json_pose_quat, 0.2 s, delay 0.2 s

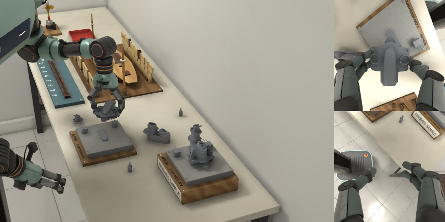R 300 -201 139, 25 55 -79, 97 -11 23, 57, tips 0 -38 145, 12 37 147, -12 37 147. L 303 259 121, 5 -12 -99, -100 -2 -5, 71, tips 0 47 145, 12 -43 147, -12 -41 146. Base. Camera 880 -1172 1041, -21 83 -52, 97 25 1
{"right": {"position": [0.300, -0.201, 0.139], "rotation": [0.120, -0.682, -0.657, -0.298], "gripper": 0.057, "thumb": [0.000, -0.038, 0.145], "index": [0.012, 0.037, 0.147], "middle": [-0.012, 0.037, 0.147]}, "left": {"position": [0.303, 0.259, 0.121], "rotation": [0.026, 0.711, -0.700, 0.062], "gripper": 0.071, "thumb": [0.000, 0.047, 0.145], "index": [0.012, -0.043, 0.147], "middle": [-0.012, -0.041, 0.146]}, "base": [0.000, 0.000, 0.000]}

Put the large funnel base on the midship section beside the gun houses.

{"left": {"position": [0.305, 0.234, 0.114], "rotation": [0.041, 0.806, -0.584, 0.087], "gripper": 0.056, "thumb": [0.000, 0.016, 0.139], "index": [0.012, -0.018, 0.143], "middle": [-0.012, -0.016, 0.142]}}
